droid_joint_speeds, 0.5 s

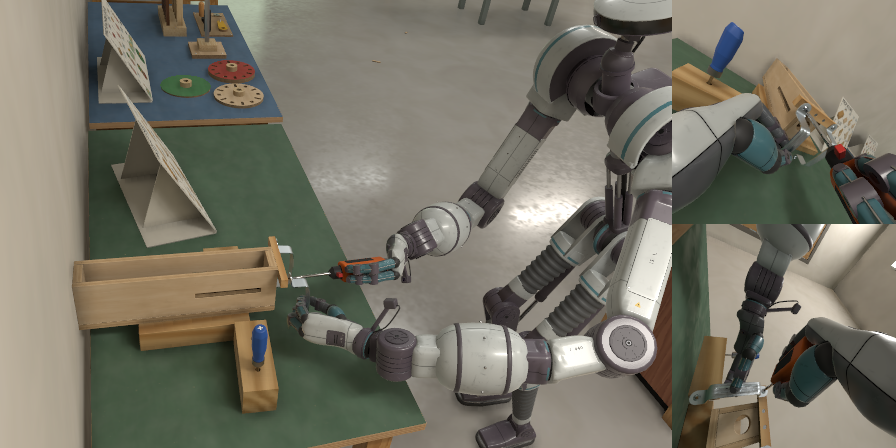R joints 38 2 -39 97 -26 -5 -27, 758 203 968, 99 9 -7, -4 87 49, 35, tips 21 32 153, 30 87 154, 6 88 154. L joints 58 45 -45 75 133 -28 -4, 850 220 896, 10 -95 -29, -99 -10 -1, 2, tips 21 -46 153, 28 -68 155, 6 -68 154. Torso joints 488. Base. Camera 1146 1197 1888, -26 -76 -60, -97 23 13

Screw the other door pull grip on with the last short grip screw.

[0.01, 0.01, 0.00, -0.01, 0.01, 0.01, 0.00, 0.83, 0.000, 0.000, 0.000, 0.000, 0.000, 0.000, 0.000, 0.000, 0.000, 0.00, 0.00, 0.00, 0.00, 0.00, 0.00, 0.00, 1.00, 0.000, 0.000, 0.000, 0.000, 0.000, 0.000, 0.000, 0.000, 0.000, 0.000, 0.000, 0.000, 0.000]
